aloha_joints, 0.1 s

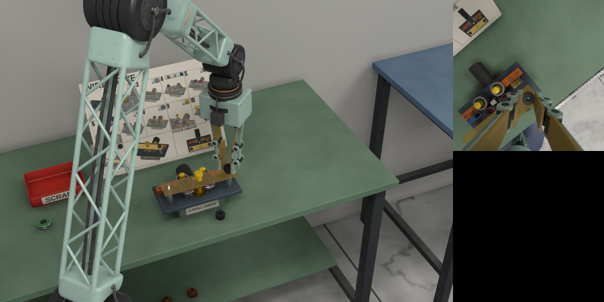R joints 48 21 114 0 45 -1, 452 -475 149, 0 0 -100, -73 -68 0, 26. Torso joints 9. Base. Camera -893 1 1298, 75 -26 -61, -36 -93 -4
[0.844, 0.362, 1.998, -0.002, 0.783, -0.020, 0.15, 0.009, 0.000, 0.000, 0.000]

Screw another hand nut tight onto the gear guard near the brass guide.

[0.844, 0.363, 1.997, -0.001, 0.784, 0.337, 0.00, 0.009, 0.000, 0.000, 0.000]
